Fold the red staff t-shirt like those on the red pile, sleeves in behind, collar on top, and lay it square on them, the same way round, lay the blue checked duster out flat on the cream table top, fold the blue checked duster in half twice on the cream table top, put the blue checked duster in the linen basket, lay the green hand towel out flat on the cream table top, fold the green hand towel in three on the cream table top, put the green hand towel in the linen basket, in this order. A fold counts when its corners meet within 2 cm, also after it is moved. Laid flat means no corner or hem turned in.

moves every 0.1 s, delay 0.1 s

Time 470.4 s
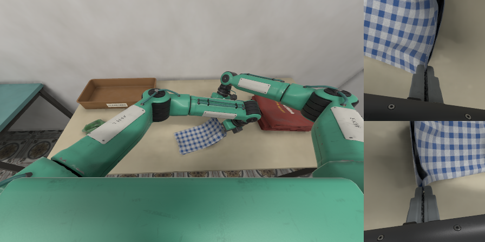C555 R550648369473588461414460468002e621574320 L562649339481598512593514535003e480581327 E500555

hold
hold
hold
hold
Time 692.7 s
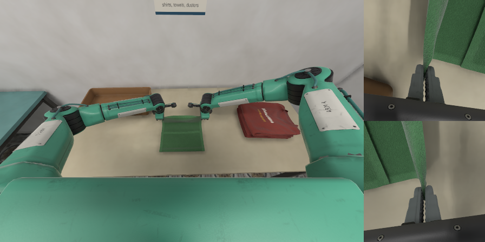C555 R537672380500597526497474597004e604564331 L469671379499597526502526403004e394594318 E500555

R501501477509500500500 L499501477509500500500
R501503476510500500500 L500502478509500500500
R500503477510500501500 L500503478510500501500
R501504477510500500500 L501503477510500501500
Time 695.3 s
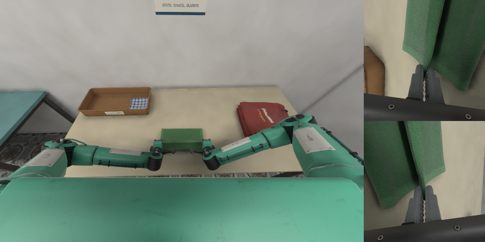C555 R538684341498564577498423564004e617600313 L469684340498565576501576435004e384616294 E500555

hold
hold
R500500497501500500500 L500500497
R500501495 L500501495501500500500
R500502492502500500500 L500502492502500500500
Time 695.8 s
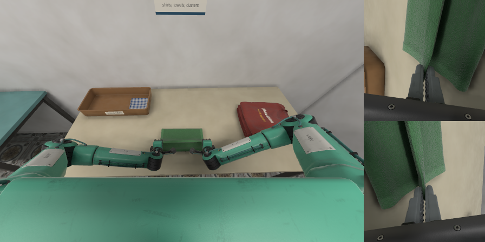C555 R538685341498564577498423564004e617600313 L470684340498565576501576435004e384616294 E500555

R500502491502500500500 L500503490502500500500
R500502490502500500500 L500503489502500500500
R500502491502500500500 L500503489502500500500
R500503491502500500500 L500502490502500500500
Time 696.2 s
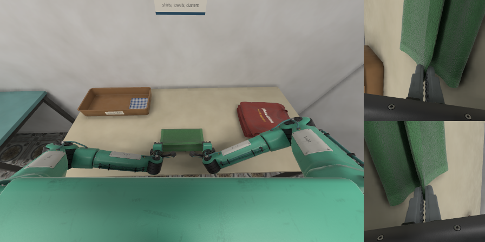C555 R538686338498562578498422562004e616602312 L470686337499563578501578437004e384618292 E500555

R500503492502500500500e501509493 L500502490502500500500
R500502493e503510490 L500502492
R500500495e504508491 L500501494501500501500
R500500497501500500500 L500500497
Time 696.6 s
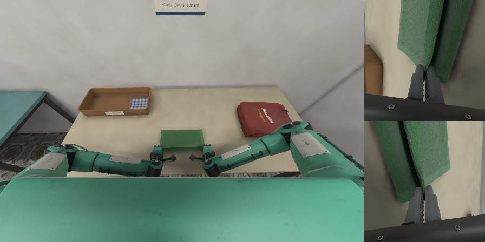C555 R538687335498561580498420561004e617606309 L470687333499561579502579439004e384620290 E500555

hold
R500499499
hold
hold
hold
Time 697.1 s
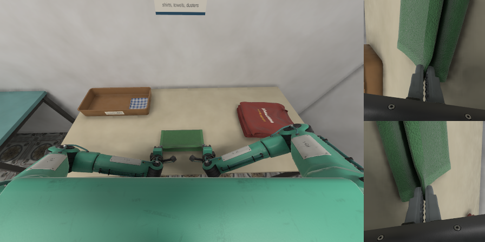C555 R538687334498560580498420560004e618607308 L470687332498561579501579439004e384620290 E500555

R500499497
R500499495
hold
hold
hold
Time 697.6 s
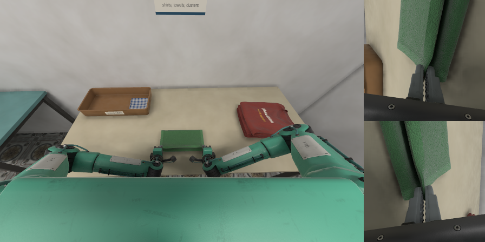C555 R538687333498560580498420560004e618608307 L470687332498561579501579439004e384620290 E500555

R500499499500500500511 L500499499500500500511
hold
L500498499
hold
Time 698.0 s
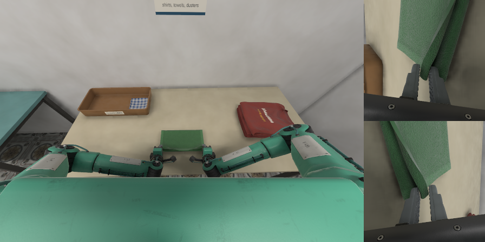C555 R538687333498560580498420560015e618608307 L470687332498561579501579439015e384620290 E500555

hold
hold
R500499498 L500499498
R500498495 L500499495
R500498493 L500498493
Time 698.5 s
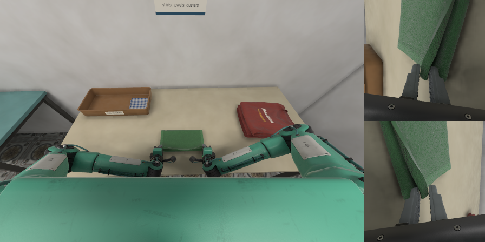C555 R538687333498560580498420560015e618608307 L470687332498561579501579439015e384620290 E500555

R500498492 L500498492
R500498492 L500498491
R500497492 L500498491
R500497491 L500497492
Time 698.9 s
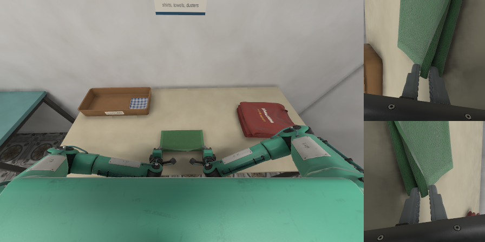C555 R538686330498560580498420560015e618609306 L470686329498561579501579439015e384620289 E500555

R500497491 L500497492
R500498492 L500497492e500499501
R500498493 L500497493
R500498494 L500498494
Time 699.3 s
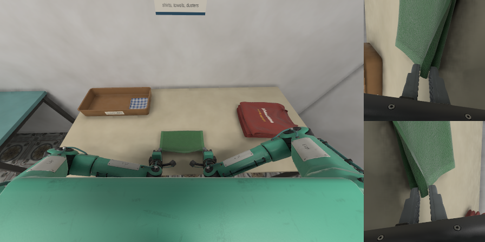C555 R538686326498560580498420560015e618609305 L470685326498561579501579439015e383621288 E500555

R500498495 L500499495
hold
hold
hold
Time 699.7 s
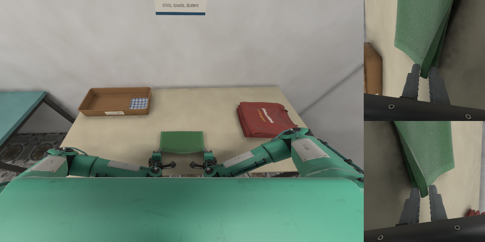C555 R538685325498560580498420560015e618610305 L470685324498561579501579439015e383621288 E500555

L500499499
R500499499500500500494 L500499499501500500494
hold
R500499499500500500497 L500499499500500500495
R500499499500500500497 L500499499500500500496
R500499499500500500497
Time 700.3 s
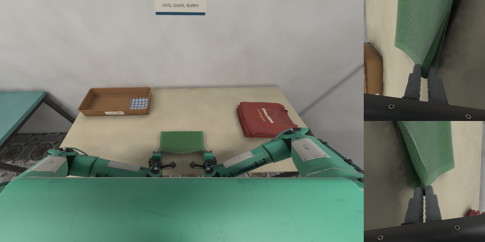C555 R538685325498560580498420560005e619610305 L470685324498560580501580440011e383621288 E500555

L500499499500500500497
hold
hold
R500500500501500500504
